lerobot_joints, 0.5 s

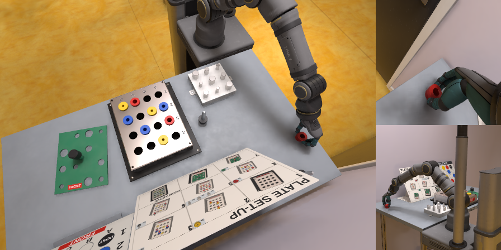R joints -8 42 -1 77 1 24 -1, 646 92 13, 0 0 -100, 99 14 0, 28, tips 13 20 104, 18 61 105, 3 60 105. Torso joints 493. Base. Camera 684 -367 660, -35 14 -93, 39 92 -1
{"j1.pos": -8.2, "j2.pos": 42.2, "j3.pos": -0.9, "j4.pos": 77.4, "j5.pos": 1.3, "j6.pos": 23.6, "j7.pos": -1.1, "grip.pos": 35, "thumb_x.pos": 12.6, "thumb_y.pos": 19.9, "thumb_z.pos": 104.3, "index_x.pos": 18.1, "index_y.pos": 60.5, "index_z.pos": 105.3, "middle_x.pos": 3.0, "middle_y.pos": 60.5, "middle_z.pos": 104.7, "t1.pos": 493.0, "forward.pos": 0.0, "left.pos": 0.0, "turn_left.pos": 0.0}

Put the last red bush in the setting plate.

{"j1.pos": -5.9, "j2.pos": 31.8, "j3.pos": -3.2, "j4.pos": 86.7, "j5.pos": 1.6, "j6.pos": 24.6, "j7.pos": 0.2, "grip.pos": 16, "thumb_x.pos": 13.1, "thumb_y.pos": 26.0, "thumb_z.pos": 103.2, "index_x.pos": 17.9, "index_y.pos": 55.3, "index_z.pos": 104.6, "middle_x.pos": 3.1, "middle_y.pos": 59.5, "middle_z.pos": 104.6, "t1.pos": 493.0, "forward.pos": -0.2, "left.pos": -0.1, "turn_left.pos": 0.0}
